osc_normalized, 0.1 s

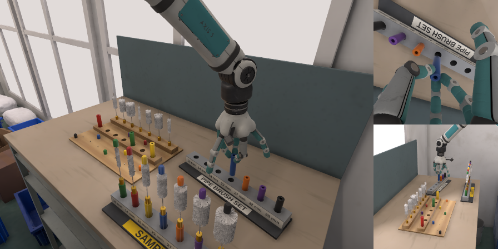R 716 -108 133, 10 -3 -99, 32 95 0, 11, tips 0 -15 146, 89 -29 145, 8 11 146, -7 10 146, -89 -29 145. Base. Camera 288 -454 517, 52 71 -47, 81 -58 2

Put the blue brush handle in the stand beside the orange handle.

[0.005, 0.002, -0.012, -0.007, 0.013, 0.000, 1.00, 0.000, 0.000, 0.000, 0.000, 0.000, 0.000, 0.000, 0.000, 0.000, 0.000, 0.000, 0.000, 0.000, 0.000, 0.000, 0.000, 0.000, 0.000]
